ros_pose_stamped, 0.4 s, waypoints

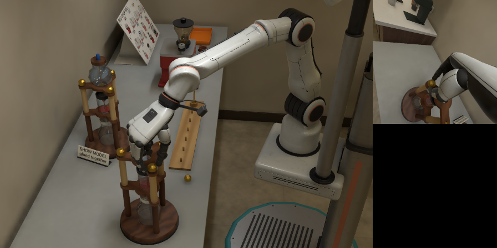R 415 551 329, 1 0 -100, 54 84 1, 15, tips 21 41 176, 22 90 178, 10 63 99, -14 59 88, -31 58 79. Base. Camera -103 1466 1244, 32 -74 -59, -92 -40 -1
pose: {position: {x: 0.4152, y: 0.5508, z: 0.3288}, orientation: {x: 0.283, y: 0.959, z: 0.002, w: 0.003}}
gripper: {position: 0.0146}
thumb: {thumb_x: 0.0207, thumb_y: 0.0407, thumb_z: 0.1763}
index: {index_x: 0.0221, index_y: 0.0903, index_z: 0.1781}
middle: {middle_x: 0.0095, middle_y: 0.0630, middle_z: 0.0989}
ring: {ring_x: -0.0140, ring_y: 0.0595, ring_z: 0.0879}
little: {little_x: -0.0306, little_y: 0.0584, little_z: 0.0787}
base: {forward: 0.0000, left: 0.0000, turn_left: 0.000}

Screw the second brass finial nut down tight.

pose: {position: {x: 0.4153, y: 0.5507, z: 0.3286}, orientation: {x: 0.283, y: 0.959, z: 0.001, w: 0.003}}
gripper: {position: 0.0035}
thumb: {thumb_x: 0.0007, thumb_y: 0.0492, thumb_z: 0.1764}
index: {index_x: 0.0415, index_y: 0.0826, index_z: 0.1783}
middle: {middle_x: 0.0094, middle_y: 0.0629, middle_z: 0.0989}
ring: {ring_x: -0.0141, ring_y: 0.0595, ring_z: 0.0882}
little: {little_x: -0.0301, little_y: 0.0584, little_z: 0.0787}
base: {forward: 0.0000, left: 0.0001, turn_left: 0.000}
